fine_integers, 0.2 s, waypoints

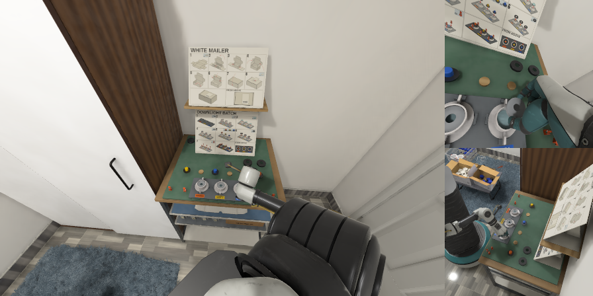R 326 -473 85, 16 5 -98, 32 -95 0, 25, tips 15 19 124, 14 73 126, 6 45 63, -10 43 56, -22 41 51. Base. Head -43 42. Camera 51 -63 754, 54 -50 -67, -68 -73 0
32578,-47256,8514,-30616,-5110,-2675,2486,1472,1891,12447,1442,7285,12554,640,4469,6251,-1024,4308,5580,-2178,4147,5120,0,0,0,-7488,7316

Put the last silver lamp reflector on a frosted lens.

32435,-45624,7512,-30422,-5899,-2674,934,1566,3396,12201,1640,5763,12255,638,4472,6242,-1057,4258,5594,-2122,4089,5102,11,-5,-2,-7478,7317
